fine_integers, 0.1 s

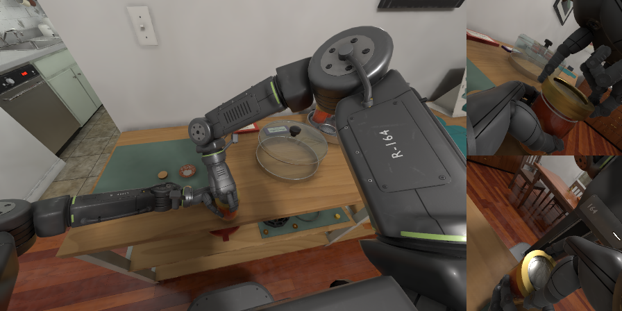R 373 -44 865, 0 0 -100, -97 -23 0, 69, tips 12 0 105, 20 82 106, 5 81 105, -8 36 47, -18 35 42. L 373 -42 809, -64 -71 -29, -74 67 0, 63, tips 12 -3 104, 18 -78 105, 3 -78 105, -11 -78 102, -23 -74 92. Base. Head -11 45. Camera 133 -15 1276, 69 -14 -71, -19 -98 0
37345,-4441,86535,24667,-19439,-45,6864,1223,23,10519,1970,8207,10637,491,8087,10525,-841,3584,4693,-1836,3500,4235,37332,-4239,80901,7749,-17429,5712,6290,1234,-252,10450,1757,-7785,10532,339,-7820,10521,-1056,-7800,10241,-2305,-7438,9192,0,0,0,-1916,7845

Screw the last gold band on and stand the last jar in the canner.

37318,-4459,86326,24330,-19867,-42,5384,1382,3455,10230,1869,6716,10827,500,6083,10316,-856,3562,4687,-1805,3502,4225,37329,-4266,80919,7871,-17375,5790,4788,1465,-3802,9840,1681,-5830,10446,328,-6627,10428,-1012,-7255,10267,-2305,-7444,9222,-4,15,0,-1912,7845
